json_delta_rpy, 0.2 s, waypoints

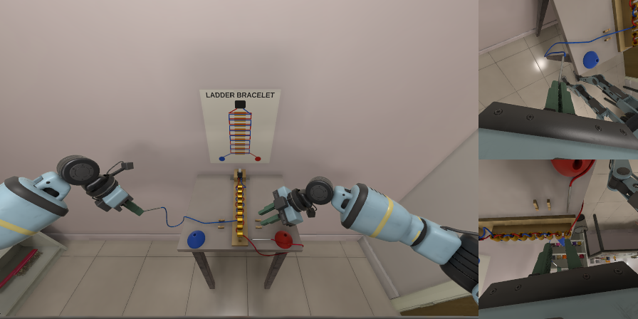R 431 -84 112, 0 70 -71, -98 -14 -13, 25. L 436 339 144, 3 -32 -95, -59 -77 24, 3. Base. Head 0 40. Camera 138 0 620, 77 0 -64, 0 -100 0

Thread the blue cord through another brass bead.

{"right": {"position": {"x": -0.2, "y": 17.8, "z": 2.9}, "rotation": {"roll": -0.1, "pitch": -3.7, "yaw": 3.6}}, "left": {"position": {"x": -13.8, "y": -60.5, "z": -2.3}, "rotation": {"roll": -4.7, "pitch": 5.9, "yaw": 8.3}, "grip": 0.00}}
